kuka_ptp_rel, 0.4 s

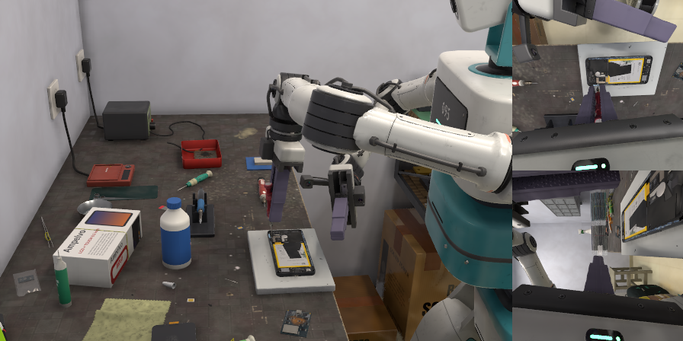R joints 32 65 -75 126 -6 21 -29, 313 -11 86, 16 99 -5, -17 -3 -99, 0. L joints 102 -7 -101 78 98 -82 98, 434 -98 77, 10 3 -99, -24 97 1, 11. Torso joints 274. Base. Camera 432 973 646, 3 -91 -41, -100 -4 1

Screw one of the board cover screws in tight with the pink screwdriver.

R: GRIP(0.5)
L: PTP_REL {A1 0.62, A2 -5.02, A3 -2.35, A4 -9.36, A5 5.79, A6 -3.59, A7 44.78}
L: GRIP(0.0)
